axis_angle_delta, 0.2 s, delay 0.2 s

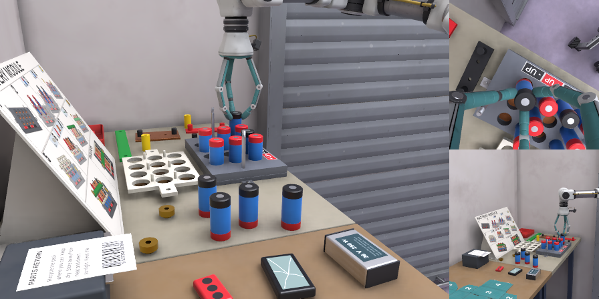R 585 -430 97, 0 -1 -100, -17 99 -1, 25, tips 0 -18 198, 17 10 199, -17 10 199. Base. Camera 739 512 320, -13 -94 -31, -99 13 -1

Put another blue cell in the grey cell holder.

position: 0.1 0.0 -0.2; rotation: 0.98 0.19 0.00 2.2; gripper: 1.0; thumb: 0.0 2.1 -0.8; index: -3.2 -1.7 -1.5; middle: 3.2 -1.7 -1.5
base: 0.0 0.0 0.0
